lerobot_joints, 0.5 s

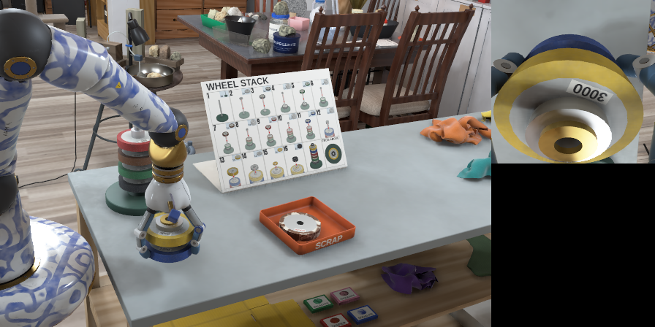R joints 53 29 77 131 -38 49 -113, 377 74 82, -1 0 -100, -96 29 1, 93, tips 0 -58 147, 46 25 146, -47 25 147. Torso joints 533. Base. Camera 477 -881 732, 4 90 -44, 100 -2 6
{"j1.pos": 52.8, "j2.pos": 29.0, "j3.pos": 77.1, "j4.pos": 130.8, "j5.pos": -38.1, "j6.pos": 49.3, "j7.pos": -113.5, "grip.pos": 66, "thumb_x.pos": 0.0, "thumb_y.pos": -57.9, "thumb_z.pos": 147.1, "index_x.pos": 46.4, "index_y.pos": 25.4, "index_z.pos": 146.4, "middle_x.pos": -46.6, "middle_y.pos": 25.3, "middle_z.pos": 146.5, "t1.pos": 532.7, "forward.pos": 0.0, "left.pos": 0.0, "turn_left.pos": 0.0}

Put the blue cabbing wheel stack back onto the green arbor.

{"j1.pos": 55.7, "j2.pos": 21.4, "j3.pos": 95.4, "j4.pos": 123.1, "j5.pos": -23.9, "j6.pos": 61.4, "j7.pos": -111.0, "grip.pos": 55, "thumb_x.pos": 0.0, "thumb_y.pos": -43.3, "thumb_z.pos": 146.9, "index_x.pos": 26.3, "index_y.pos": 14.7, "index_z.pos": 143.4, "middle_x.pos": -26.4, "middle_y.pos": 14.5, "middle_z.pos": 143.5, "t1.pos": 532.9, "forward.pos": -0.1, "left.pos": 0.1, "turn_left.pos": 0.0}
